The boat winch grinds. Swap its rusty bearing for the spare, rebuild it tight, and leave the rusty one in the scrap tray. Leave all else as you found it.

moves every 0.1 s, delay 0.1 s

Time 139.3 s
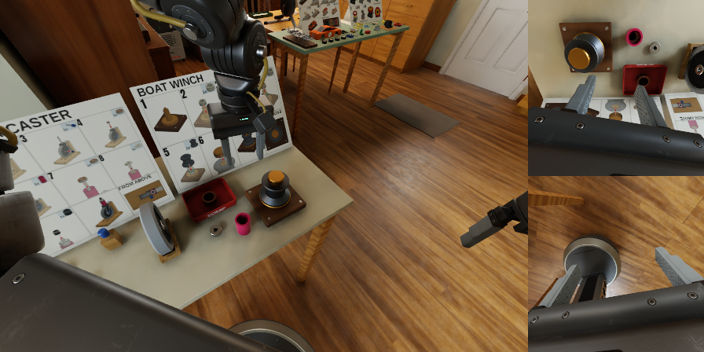C548 R603591287500600500595500469110e646516244 L489581335500600500405500469058e432485321 E518548

hold
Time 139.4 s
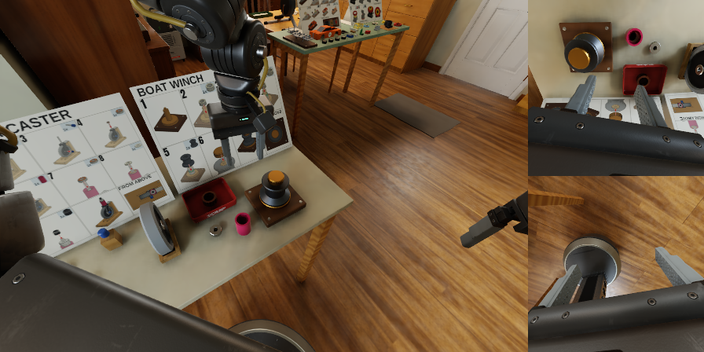C548 R603591287500600500595500469110e646516244 L489581335500600500405500469058e432485321 E518548

done
